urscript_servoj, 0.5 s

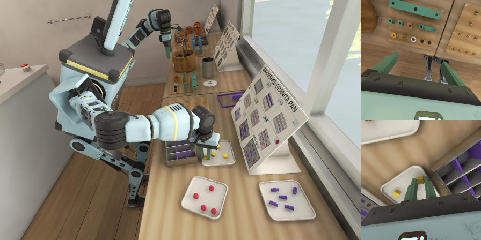R joints 133 53 -115 87 -82 74 -40, 567 -368 25, 0 1 -100, -95 31 0, 19. L joints 155 65 -94 121 -64 105 -121, 391 301 257, 1 0 -100, 0 -100 0, 110. Torso joints 339. Base. Camera 565 -932 659, -11 79 -60, 99 4 -13
servoj([2.3158, 0.9177, -2.0024, 1.5110, -1.4276, 1.2955, -0.7049]) # right
rq_move(211) # right
servoj([2.7092, 1.1297, -1.6353, 2.1151, -1.1158, 1.8293, -2.1044]) # left
rq_move(0) # left
set_torso([0.339])
set_base([0.000, 0.000, 0.0000])

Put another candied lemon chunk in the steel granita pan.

servoj([2.3232, 0.9196, -1.9991, 1.5135, -1.4249, 1.3050, -0.7047]) # right
rq_move(223) # right
set_base([0.000, 0.000, -0.0001])
